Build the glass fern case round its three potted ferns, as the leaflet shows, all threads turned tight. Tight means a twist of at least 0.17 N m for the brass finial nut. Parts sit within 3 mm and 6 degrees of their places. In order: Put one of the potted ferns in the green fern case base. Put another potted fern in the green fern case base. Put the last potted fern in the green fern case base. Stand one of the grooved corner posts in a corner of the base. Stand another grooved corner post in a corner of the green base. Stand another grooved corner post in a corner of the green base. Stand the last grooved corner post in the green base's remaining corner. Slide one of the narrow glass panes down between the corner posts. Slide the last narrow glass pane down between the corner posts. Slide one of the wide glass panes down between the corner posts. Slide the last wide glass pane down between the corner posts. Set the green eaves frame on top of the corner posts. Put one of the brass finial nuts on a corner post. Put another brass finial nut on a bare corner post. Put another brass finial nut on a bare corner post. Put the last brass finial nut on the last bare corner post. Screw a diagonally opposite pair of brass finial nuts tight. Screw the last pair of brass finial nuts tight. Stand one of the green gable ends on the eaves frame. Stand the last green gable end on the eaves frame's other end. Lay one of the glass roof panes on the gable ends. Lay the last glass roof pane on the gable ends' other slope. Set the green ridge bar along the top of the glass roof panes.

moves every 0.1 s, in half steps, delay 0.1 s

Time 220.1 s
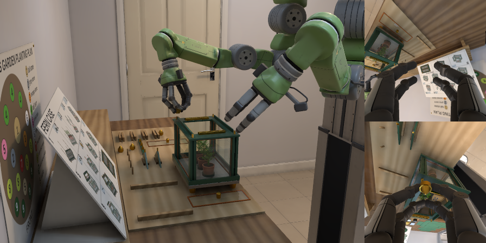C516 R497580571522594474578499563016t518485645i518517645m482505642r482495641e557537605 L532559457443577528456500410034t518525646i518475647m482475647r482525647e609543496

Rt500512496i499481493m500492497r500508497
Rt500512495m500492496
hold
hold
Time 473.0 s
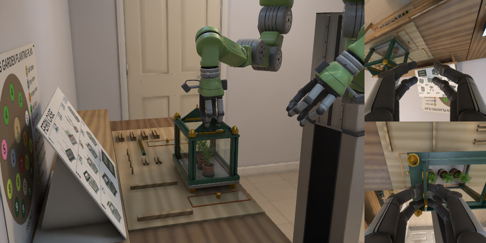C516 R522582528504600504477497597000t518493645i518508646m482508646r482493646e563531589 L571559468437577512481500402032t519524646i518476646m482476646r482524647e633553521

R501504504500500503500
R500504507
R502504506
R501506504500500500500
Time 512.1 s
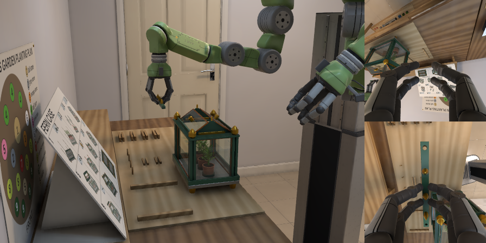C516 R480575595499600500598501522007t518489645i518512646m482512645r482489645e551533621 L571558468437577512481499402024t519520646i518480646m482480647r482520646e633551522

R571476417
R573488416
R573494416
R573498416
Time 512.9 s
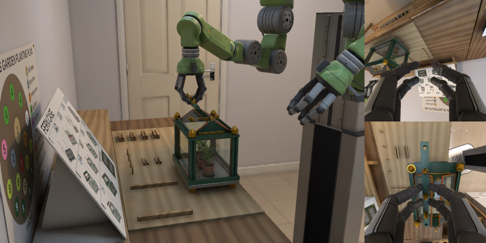C516 R508570561500600501598500522007t518489645i518512646m482512645r482489645e563533609 L571559468437577512481500402024t519520646i518480646m482480647r482520646e633551522

R540498457e509496479
R528504470e507502485
R517508486
R508506497
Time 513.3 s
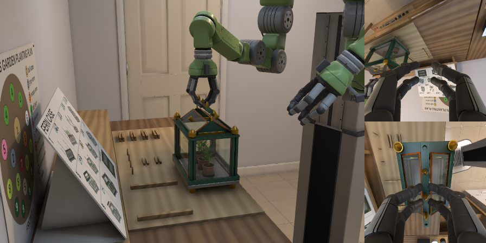C516 R517571550500600501598500522007t518489645i518512646m482512645r482489645e566533605 L571559468437577512481500402024t519520646i518480646m482480647r482520646e633551522

hold
hold
hold
hold
hold
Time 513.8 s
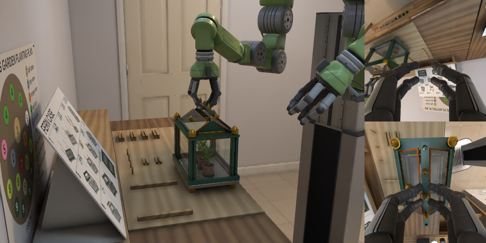C516 R518572550500600500597500522007t518489645i518512646m482512645r482489645e566534605 L571559468437577512481500402024t519520646i518480646m482480647r482520646e633551522

hold
R499498506
hold
hold
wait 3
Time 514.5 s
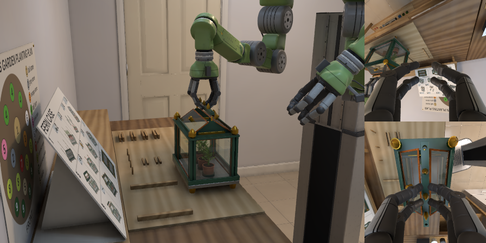C516 R518572550500600500597500522007t518489645i518512646m482512645r482489645e566534605 L571559468437577512481500402024t519520646i518480646m482480647r482520646e633551522

hold
R502500503
R502502503
R501502502500498497500
R501502502
R500506503r500538474
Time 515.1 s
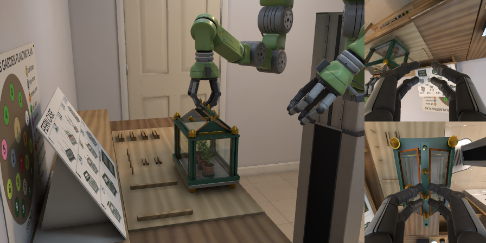C516 R518572550501600501597499523007t518489645i518512646m482512645r482489645e566534604 L571558468437577512481500402024t519520646i518480646m482480647r482520646e633551522

R501510504
R502512503
R502510503
R501510504
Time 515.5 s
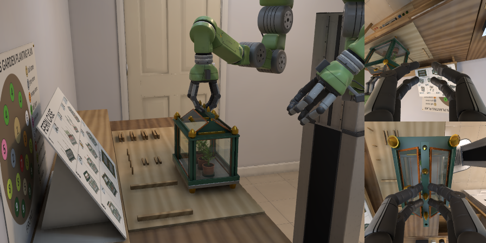C516 R518575550502600501597498523007t518489645i518512646m482512645r482489645e566536604 L571559468437577512481500402024t519520646i518480646m482480647r482520646e633551522

R501512504
hold
hold
hold
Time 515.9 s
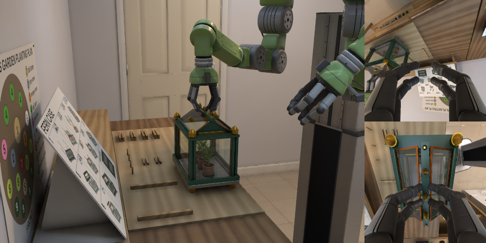C516 R518577550501600501597499523008t518489645i518513646m482513646r482489646e566537605 L571559468437577512481500402024t519520646i518480646m482480647r482520646e633551522

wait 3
Rt500515493i500477489m500477489r500521490
Rt500501500i500499500m500499500r500501500
Rt500499500i500501500m500501500r500499500
Rt500499500i500501500m500501500r500499500
Rt500499499i500501499m500501499r500499499
Rt500498500i500502500m500502500r500498500
Rt500495500i500505500m500505500r500495500
Rt500494501r500494501
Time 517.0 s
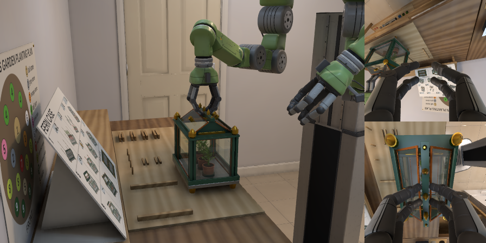C516 R518577550501600501597498523014t518486646i518516646m482516646r482485646e566537605 L571559468437577512481500402024t519520646i518480646m482480647r482520646e633551522

hold
hold
hold
hold
R501488502
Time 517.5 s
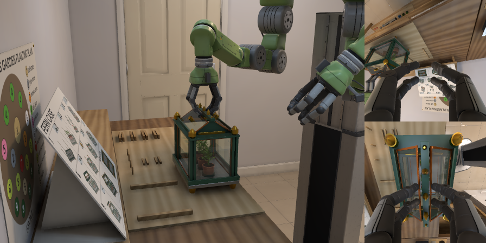C516 R518577550501600501597498523023t518480646i518520646m482520646r482480646e566537605 L571559468437577512481500402024t519520646i518480646m482480647r482520646e633551522

R501468502
R496456515497502502500
R486458539492504503500
R476466566485508506500
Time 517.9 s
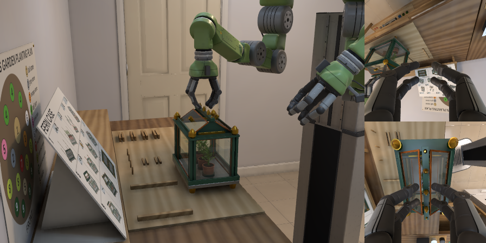C516 R516569553500600498598500522023t518480646i518520646m482520646r482480647e566533607 L571559468437577512481500402024t519520646i518480646m482480647r482520646e633551522

R466478588473514510500
R461486601464518511500 L500498507500500500500
R461488604458522510500
R461490601457526508500
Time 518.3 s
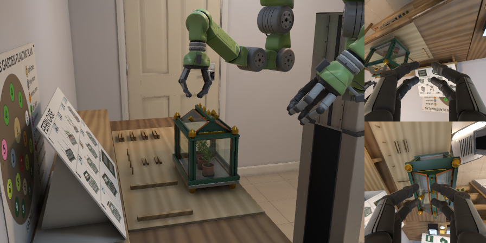C516 R508565572490596473599512507023t518480646i518520646m482520646r482480647e571545623 L571558468437577512481500402024t519520646i518480646m482480647r482520646e633551522

R463490597459526505500
R462488595462526502500
R461488597466524500500 L502498499
R461488597470522496500e483526539 Le499496498
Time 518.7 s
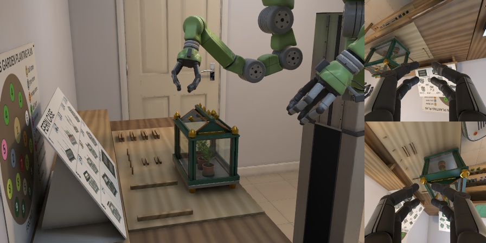C516 R500563590481585451598514486023t518480646i518520646m482520646r482480647e572554633 L571559468437577512481500402024t519520646i518480646m482480647r482520646e633551522

R461488594477522492500 Le499508498
R463490590484520492500
R467490582490516493500
R474492567493512493500
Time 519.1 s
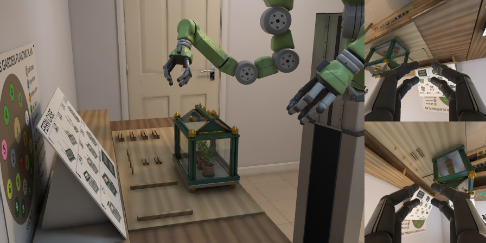C516 R491560611477577440595504469024t518480646i518520646m482520646r482480647e567557642 L571558468437577512481500402024t519520646i518480646m482480647r482520646e633551522

R478492555497508495500
R484494543499506496500
R490494531500504497500
R494496519
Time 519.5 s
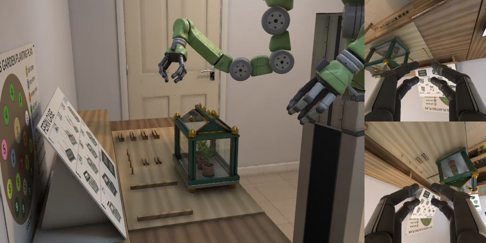C516 R487559620477577440593500464024t518480646i518520646m482520646r482480647e564554645 L571558468437577512481500402024t519520646i518480646m482480647r482520646e633551522

R499496508500502500500
hold
R503500500
hold
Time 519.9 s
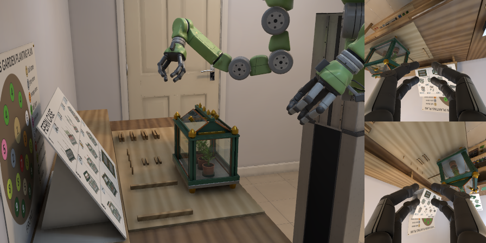C516 R486559622477577440593499464024t518480646i518520646m482520646r482480647e563553646 L571558468437577512481500402024t519520646i518480646m482480647r482520646e633551522

hold
hold
hold
hold
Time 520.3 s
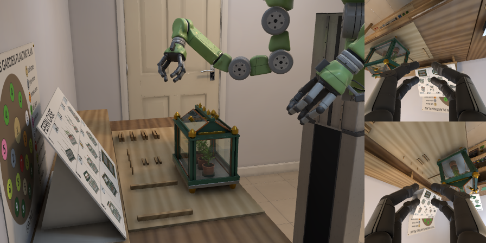C516 R486559622477577440593500464024t518480646i518520646m482520646r482480647e563553646 L571558468437577512481500402024t519520646i518480646m482480647r482520646e633551522

hold
hold
hold
hold
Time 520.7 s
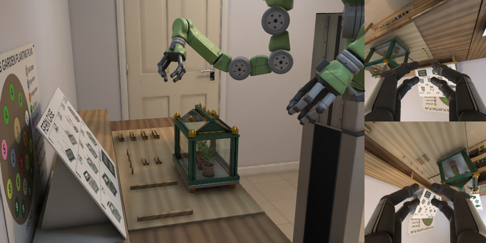C516 R486559622477577440593500464024t518480646i518520646m482520646r482480647e563553646 L571558468437577512481500402024t519520646i518480646m482480647r482520646e633551522

done
